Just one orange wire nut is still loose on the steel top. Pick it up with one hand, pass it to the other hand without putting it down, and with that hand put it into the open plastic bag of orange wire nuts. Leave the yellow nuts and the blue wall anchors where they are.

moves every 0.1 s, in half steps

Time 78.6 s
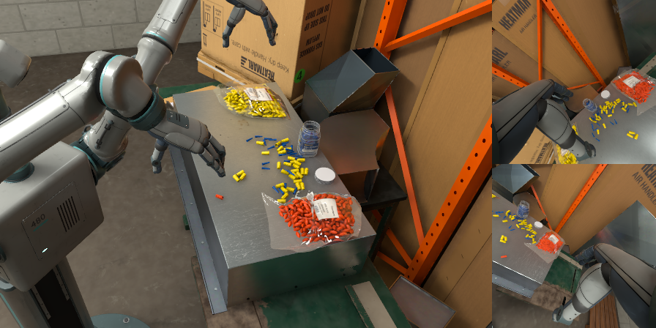C543 R479639391500600500599500516093t515490622i521603619m504605623r487605619l472601598e389622339 L507622485500600501401500484093t515510622i521397619m504395623r487394619l472398598e447626427

hold
Rm500499500
Ri498500500m500485501r500493502l500498501
Ri496500500m500461494r500464501l501481507
Ri495500500m501442477r501442485l504457503
Rm502448466r503438464l509439482
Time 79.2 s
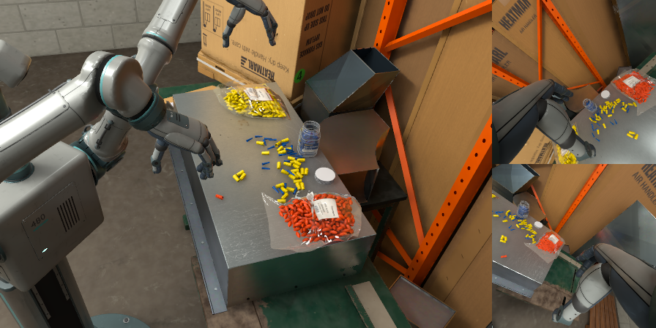C543 R479639391500600500599500516075t515490622i517603619m505557612r487560616l473572605e389622339 L507622485500600501401500484093t515510622i521397619m504395623r487394619l472398598e447626427

Rm502469470r504460461l509450468
Ri499500500m501488483r503483471l507473470
Rm501496493r501497489l503492483
Rm500499497r500499495l502499495
Rr500499497l501499498 Lm500501500
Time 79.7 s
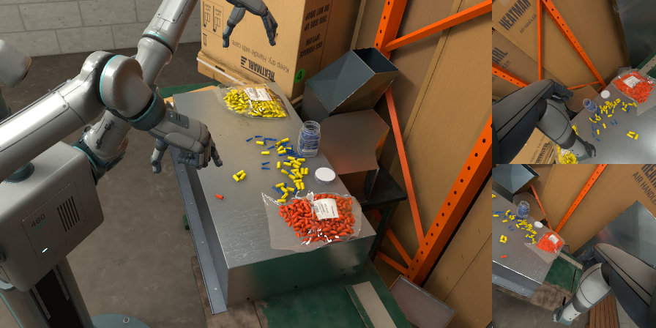C543 R479639391500600500599500516065t515490622i516603619m506536587r491532580l481533572e389622339 L507622485500600501401500484093t515510622i521397619m504395623r487394619l472398598e447626427

Rl501500498 Li498500500m500515501r500508502l500502501
Li496500500m500539494r500536501l501519507
Li495500500m501558477r501558485l504543503
Lm502552466r503562465l508561482
Lm502531470r504540462l509550468
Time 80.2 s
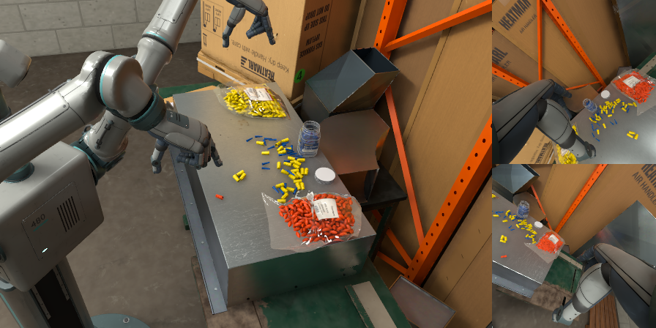C543 R479639391500600500599500516065t515490622i516603619m506536587r491532579l482532570e389622339 L507622485500600501401500484068t515510622i516397619m505457599r490459600l477451596e447626427

Li499500500r503517471l507527470
Lm501503493l503507486
Rt500501500i500499500 Lt500499500i500501500m500501497l502502494
R501506506500498500500t500512500i499489503 L502504499496502500500t500488500i499511503r500501497l501501497
R505516518500492500500 L505510497489504501500
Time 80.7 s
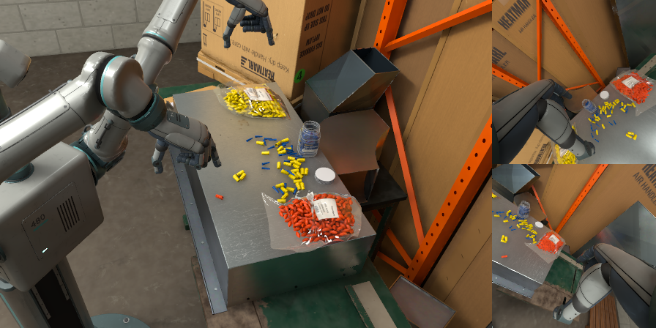C543 R479640392500600500599500517056t515496622i515598620m506536587r491532579l482532570e389623339 L507622484499600498401499485056t515504622i515402620m506463587r491468579l481468572e447626427

R507528530500486500500t500511500i500492502 L510518497483506502500t500489500
R510538540500484500500t500508496i500494499 L513524495477508503500t500488500i500510502
R512546548500480500500t500511488i500490490 L517528493472510503500t500489500i500511502
R511552555500476500500t500510487i501487484 L519532492470512503500t500490500i500512501
R513554559500476500500t501510488i501489485e538518503 L520534491466512505500t500493500i500512501
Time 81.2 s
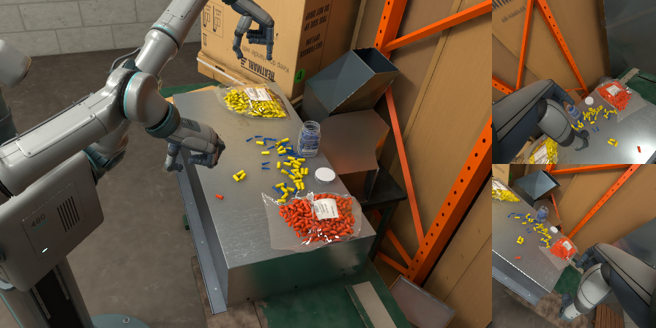C543 R482652404500600499594500535031t515513611i515581610m506536587r491532579l482532570e394625339 L511630481495597475400494495032t515488622i515419623m506463587r491469579l481468571e448624433

R514556560500476500500t502512491i502490491e541522505 L520536491466512505500t500495500i500510500
R513556559502476499500t502512494i502490497 L520536491466512505500t500496500i500503500
R512556557502474499500t500505499i500498499r500500499 L520536491465512503500t500495500i500501500
R512556557500474500500t500509498i501490497m500499497r500499496l501499498 L518536491465512503500t500501500i500503500r500500499
R513554559500476500500t500502499i500497499m500499500r500500499l501500500 L518536491466512505500t500495498i501514498m500501498r500501497l501500498
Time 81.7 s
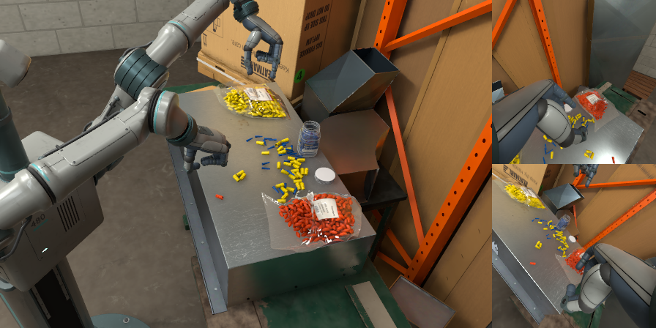C543 R485667420500600499583500556012t517526604i517570604m506536585r491531577l482532569e406631343 L516639478487584447401490509023t515483622i515426623m506463587r491469578l481468571e450623442

R513556559500476500500t501509496i502489496m500499497r500499497l501500498 L519536490466512505500t500498500i500501500m500501500r500500499l501500500
R513556559500476500500t501500500i500500501m500501502r500500501l500501502 L522538490466512505500t500496500m500500501
R513556559502476499500t500503499i500495499m500500499r500500499l501500500e546540523 L522538490466512505500t500493499i500503499m500500499r500500499l501500499
R514556556502474499500t499496501i499502502m500501502r500500501l500500502 L519538490465512503500t500499500i500497500m500499500r500500501l501500500
R512560552500476500500t500497501i500502502 L519538490465512503500
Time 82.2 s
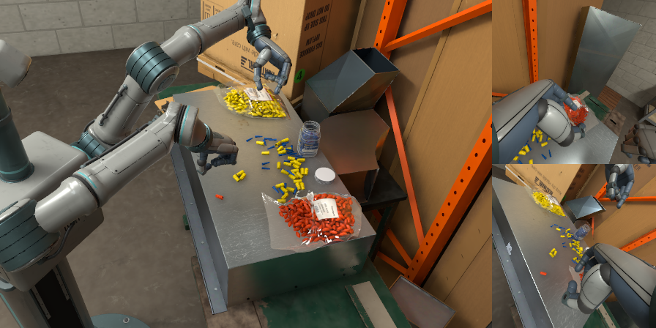C543 R489682436500600500568500574007t517529603i518565604m506536585r491531578l482532570e417640349 L521648474476562425403491524015t515477621i516430623m506464586r491469578l482468570e454624452

R511562551500478500500 L519536490468512504500m500500501r500500501
R509568547500478500500 L519538490468512504500
R511570542502480499500 L521540489466512505500r500500499e515516549
R509568534502482499500 L520538487468512504500e513516550
R508560528500486500500 L517530489472510503500e513518541
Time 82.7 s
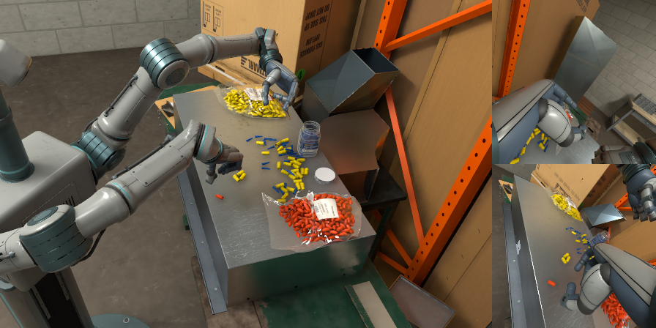C543 R491700447500600500553500585010t518527604i518568605m506536586r491531578l482532570e426651357 L526658470465536414407497537019t515479622i516426623m506464587r492469578l482468570e458628465

R504550520500490500500i499501500 L511524492477508503500
R503538514500492500500 L508518494483506502500
R502522508 L506512494491502500500
R499510503 L504506498496500500500l500499501
hold
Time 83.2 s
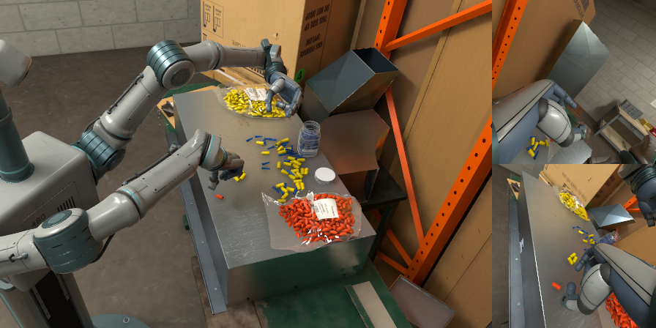C543 R492707450500600500549500587011t518527604i517569605m506536586r491531578l482532570e429657360 L528661469461525412409500540019t515479622i516426623m506464587r492469578l482468570e461632470

hold
R500502500
R501518502500498500500
R501536502e509522495
R503550501502498499500
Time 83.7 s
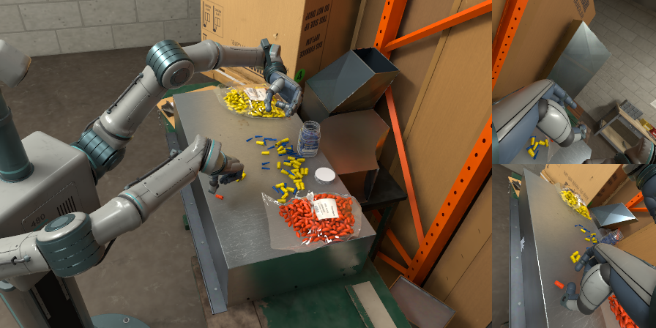C543 R492712450500600500548500588011t518527604i517569605m506536586r491531578l482532570e430659360 L528661469461525411408500540019t515479622i516426623m506464587r491469578l482468571e461632470

R503556501502498499500
R503550501
R501542502
R499530503
R498518501
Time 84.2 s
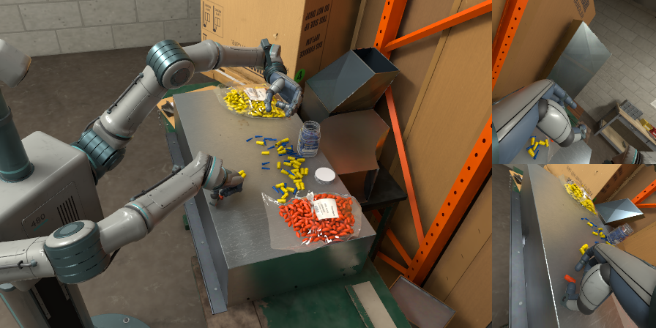C543 R492723451500600500547500588011t518527604i517569605m506536586r491531578l482532570e432664359 L528661469461526412408500540019t515479622i516426623m506464587r491469578l482468571e461632470

R500508500
hold
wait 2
R499502498
R498506496
R500510496
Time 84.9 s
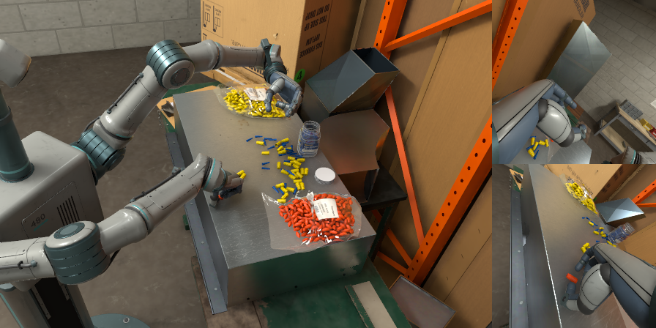C543 R492724451500600500547500588011t518527604i517569605m506536586r491531578l482532570e432664359 L528661469461526412408500540019t515479622i516426623m506464587r491469578l482468571e461632470

R501510497
R500500500
Ri500500501
hold
hold
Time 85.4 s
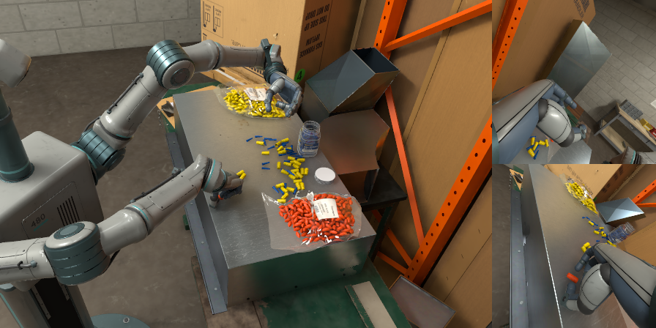C543 R492725450500600500547499588011t518527604i518569605m506536586r491531578l482532570e432664359 L528661469461526412408500540019t515479622i516426623m506464587r491469578l482468571e461632470

hold
hold
R498500496t500505500i501495499
R494498494
R493500495
Ri500495499
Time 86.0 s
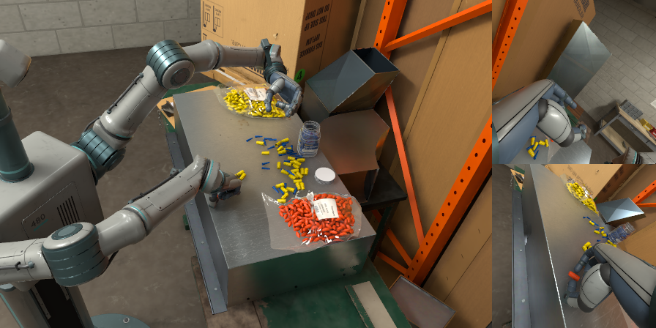C543 R491725449500600500547500588004t518531604i519564605m506536586r491531578l482532570e431663358 L528661469461526412408500540019t515479622i516426623m506464587r491469578l482468571e461632470

R499502498
R500502500t499502500i500496499
Rt500503500i501496499
Rt500503500i501496499
Rt500503500i500496500
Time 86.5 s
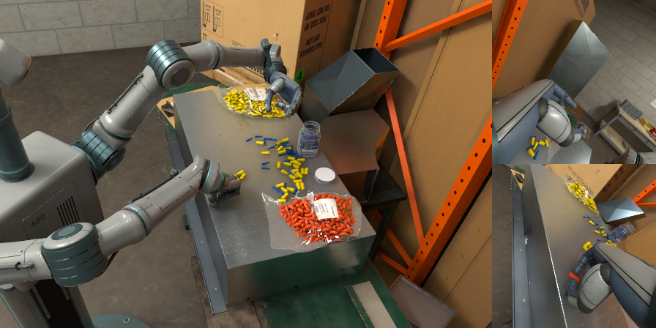C543 R491725449500600500547500588000t518535604i519558603m506536586r491531578l482532570e431663357 L528661469461526412408500540019t515479622i516426623m506464587r491469578l482468571e461632470

Rt500503500i500496500
Rt500504500i500496499
R500502500t500500499i500499499r500500499
Rt501503497i501497497m500498496r500499496l501500497
R500504500i501497498l502499496
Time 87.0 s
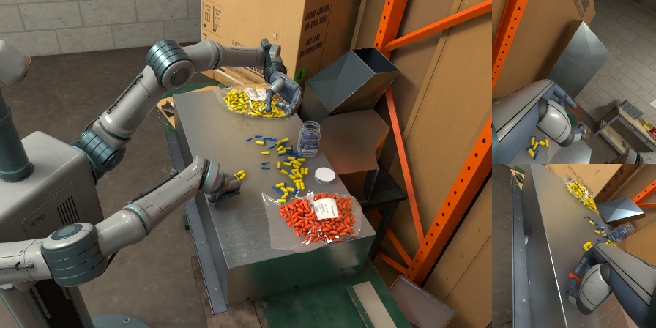C543 R491725449500600500547500588000t518537603i519556603m506535585r491531577l482532569e431663358 L528661469461526412408500540019t515479622i516426623m506464587r491469578l482468571e461632470

Rt501504498i501496498m500498496r500499496
Rt500503499m500498496r500499496l502499496
Rm500498496r500499496l501499496
Rm500499496r500499496
Rm501499496r500499496l501500497
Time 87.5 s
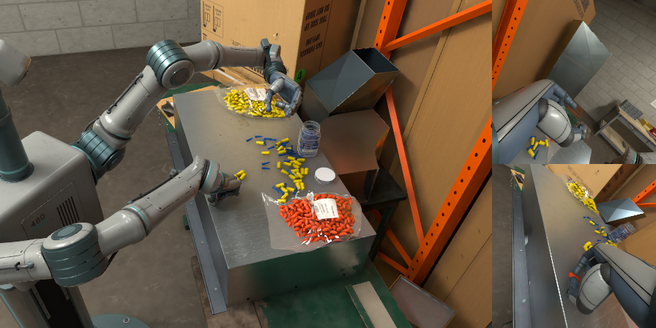C543 R491725449500600500547499588000t518538604i520556603m506533579r492529572l483530563e431663358 L528661469461526412408500540019t515479622i516426623m506464587r491469578l482468571e461632470

R500500500m501499496r500499496
R500492500 L499502498
R502478499m500500497r500500496l500501498 L497504495
R502458499504500498500 L497506490
R503440496510498497500 L495508487
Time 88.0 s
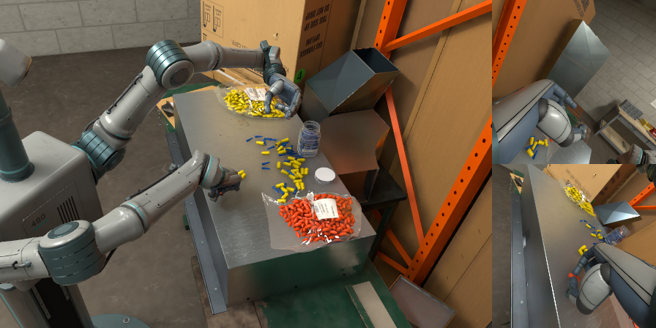C543 R491720449501600501547498588000t518538604i520555603m507532574r492529568l483531559e431661357 L528662468461525411408500540019t515479622i516426623m506464587r491469578l482468571e461631469

R505424493518496495500 L493510483
R508412489525496491500t500503498i500496498m500500499r500500497e492496455 L492514481
R511402487530496488500e492504447 L490516478
R514408483535496488500e494516446 L489516476
R516428483535496488500e498532449 L490516478
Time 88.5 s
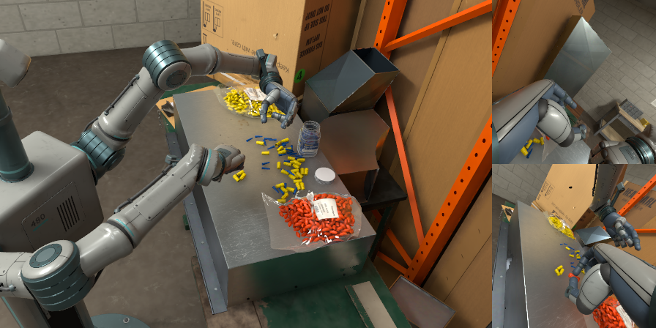C543 R494697447509596525543474587000t518538604i519555603m507533573r492529566l483531558e429661345 L525665463461525411408500540019t515479622i516426623m506464587r491469578l482468571e460630465

R520448482536496487500 L490516478
R525468482536496487500 L490516478
R526480481536496487500 L491516475
R525484480538494486500 L491516475
R524486481538494486500 L490516478
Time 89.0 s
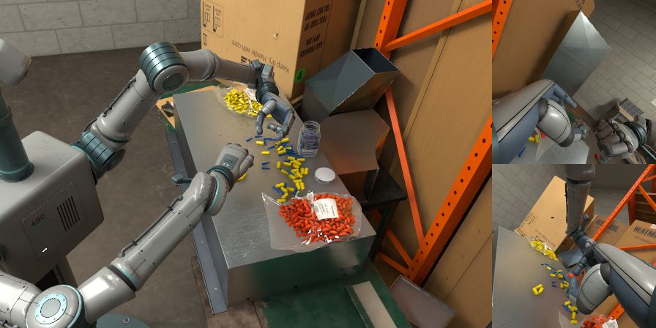C543 R501686443519579559533438572000t518538604i519555603m507533573r492529566l483531558e429678335 L522670456461525412409500540019t515479622i516426623m506464587r491469578l482468571e459628459

R525488482536496487500 L490516478
R526486481536496487500 L490516478
R526486481536496487500 L489516479
R526488481535496486500 L490516478
R525486484535494486500 L490516478
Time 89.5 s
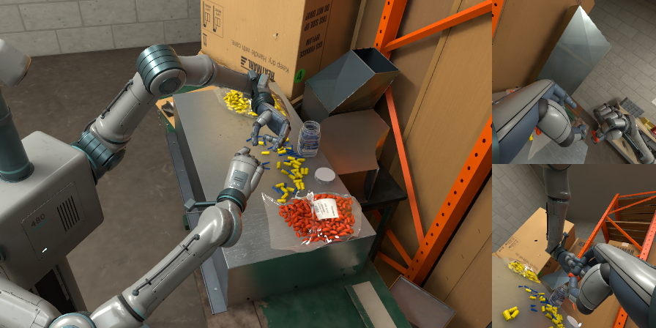C543 R508681438525552582521415548000t518538604i519555603m507533573r492529566l483531558e429702338 L519674450461525411409500540019t515479622i516426623m506464587r491469578l482468571e458627455

R525488484536496487500 L491516480
R522490486533496489500 L492514481
R518490488527496490500e498528539 L491512484
R514490492520498491500e502512529 L492510486
R511494494515500494500e501508520 L497506490
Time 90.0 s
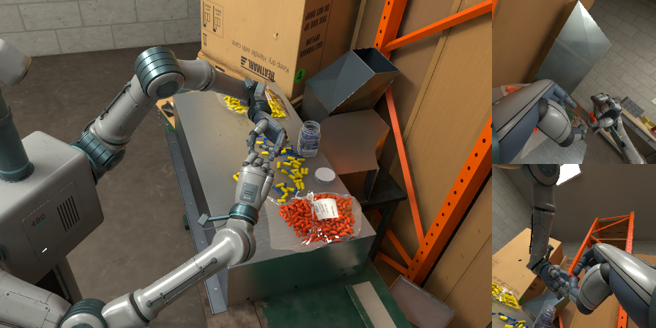C543 R513677436526528593511404526000t518538604i519555603m507533573r492529566l483531558e428714349 L517678445461525412409500540019t515479622i516426623m506464587r491469578l482468571e458627451

hold
hold
hold
L493494483504504503500
L487488468504506507500
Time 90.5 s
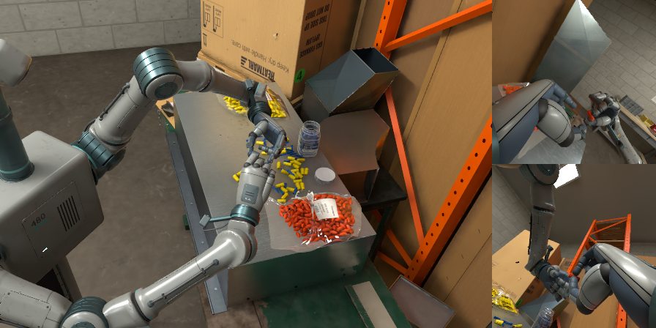C543 R514677436526526593511404524000t518538604i519555603m507533573r492529566l483531558e428714350 L517677443459526413409498542019t515479622i516426623m506464587r491469578l482468571e457627450

L483490459503506505500
L484496461502506504500
L487502471
L492504481
L495502491
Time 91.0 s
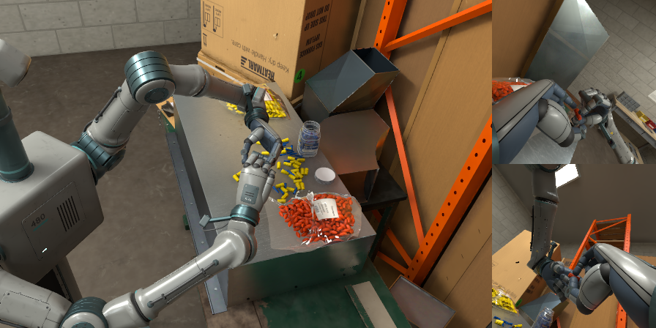C543 R514677435526526593511404524000t518538604i519555603m507533573r492529566l483531558e428714350 L513676435456526414411496545019t515479622i516426623m506464587r491469578l482468571e454625443

hold
hold
L500500500501500502500
hold
hold
L502500499t500495500i500505500
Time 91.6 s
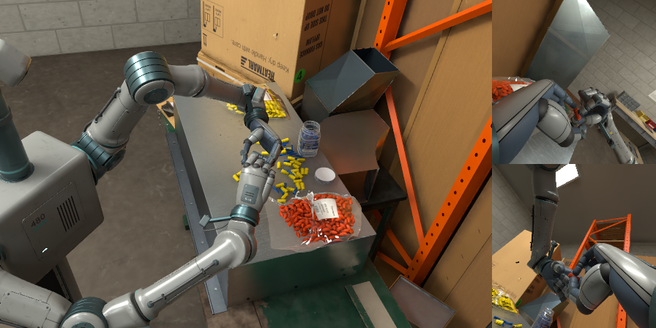C543 R514677435526526593511404524000t518538604i519555603m507533573r492529566l483531558e428714350 L513676435455526414411495545019t515479622i516426623m506464587r491469578l482468571e454625442

L505498497
Li500505500
Lt500496500i500506499
Lt500496500i500506499
Lt500496500
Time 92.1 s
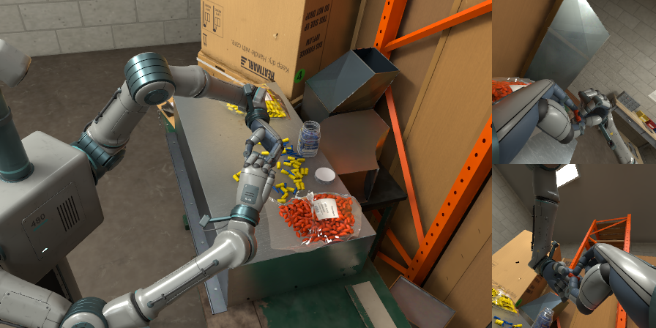C543 R514677435526526593511404524000t518538604i519555603m507533573r492529566l483531558e428714350 L513676434455526414411495545007t515472622i516436622m506464587r491469578l482468571e454625442

Lt500496500i499500500
Lt500496500i500495501
Lt500498499i500497500l501500500
Lt501494498i501503500m500501497r500501497l501501498
Lt501493497i501507499m500502496r500501496l502501496
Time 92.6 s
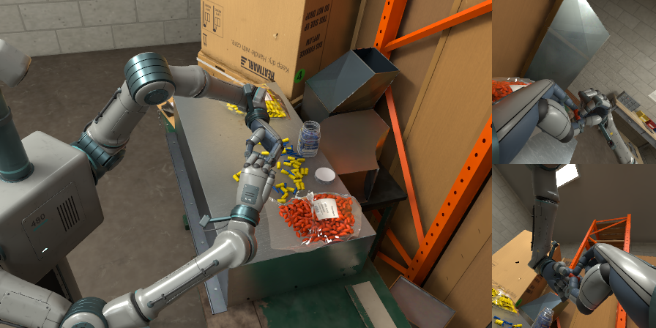C543 R514677435526526593511404524000t518538604i519555603m507533573r492529566l483531558e428714350 L513676434455526414411495545004t516468621i516434623m506464585r492469577l482468569e454625442

Lm500502496r500501496
Lt500494499i500507499m500502496r500501496l502501496
Lm500502496r500501496l501501496
Lm501501496r500501496l501501496
Lt500492498i501508498m501501496r500501496l501501496
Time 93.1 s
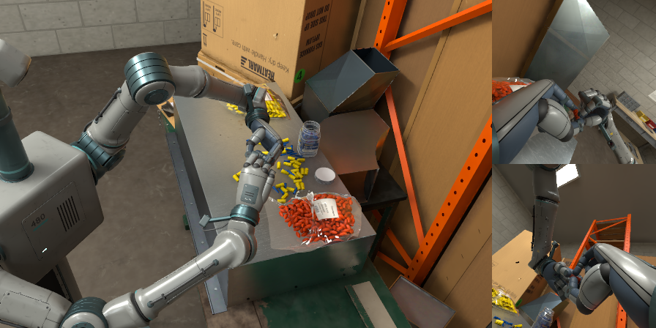C543 R514677435526526593511404524000t518538604i519555603m507533573r492529566l483531558e428714350 L513676434455526414411495545002t515468622i515435623m507467579r492471572l483470563e454625442

Li501507499m500501496r500501496l501500497
Lm500501496r500501496e493494513
Lt501492498i501508499m500501496r500501496l500499498e485486531
Le480484543
Lm500500497r500500497l500499498e481484544
